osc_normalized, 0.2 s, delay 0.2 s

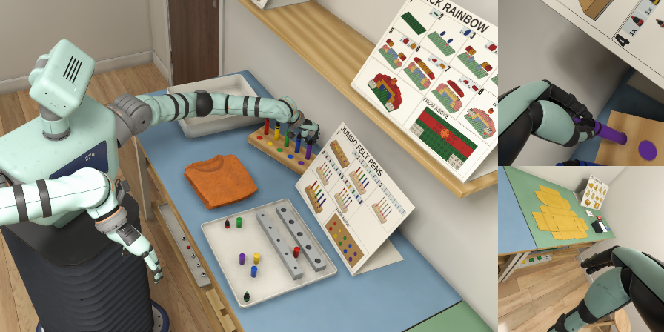R 479 -143 1187, 0 0 -100, 100 0 0, 81, tips 13 -10 103, 18 89 104, 3 90 105. L 405 760 904, 2 14 -99, -62 -77 -12, 6, tips 11 -31 104, 18 -51 106, 3 -49 105. Base. Camera 1005 -553 2064, -41 62 -67, 81 58 5

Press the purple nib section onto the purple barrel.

[-0.002, -0.002, 0.000, 0.000, 0.000, 0.000, -1.00, 0.000, 0.000, 0.000, 0.000, 0.000, 0.000, 0.000, 0.000, 0.000, -0.001, -0.002, 0.002, 0.000, 0.000, 0.000, 1.00, 0.007, -0.027, -0.005, 0.000, 0.000, 0.000, 0.000, 0.000, 0.000, 0.000, 0.000, 0.000]
